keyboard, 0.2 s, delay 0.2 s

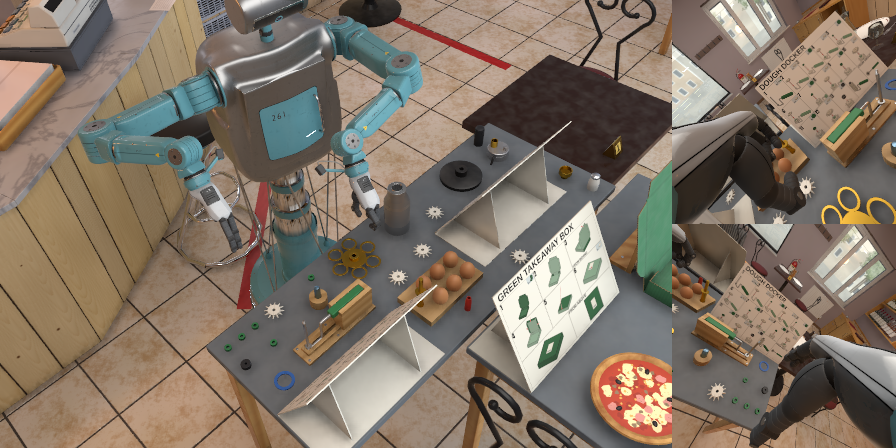R -358 1153 1060, 0 100 0, 55 0 -83, 96, tips 15 -12 123, 21 106 124, 4 106 125. L -13 1256 1159, -4 100 -9, -55 5 83, 26, tips 16 -18 106, 16 -75 108, 6 -43 75. Base. Camera 1486, -5 73 68, 100 7 0

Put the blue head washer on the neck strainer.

B 39 -44 -4.5
